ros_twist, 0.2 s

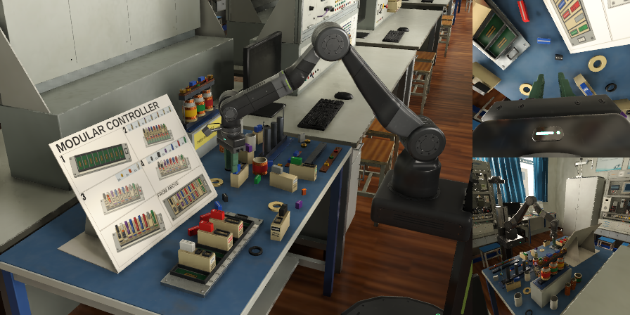R 632 207 139, 0 0 -100, 85 -53 0, 28. Base. Camera -96 1613 886, 41 -81 -41, -89 -45 -1

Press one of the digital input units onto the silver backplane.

twist: {linear: {x: 0.085, y: -0.261, z: -0.040}, angular: {x: 0.02, y: 0.02, z: 1.15}}
gripper: {position: 0.028}
cmd_vel: {linear: {x: 0.000, y: 0.000}, angular: {z: 0.00}}
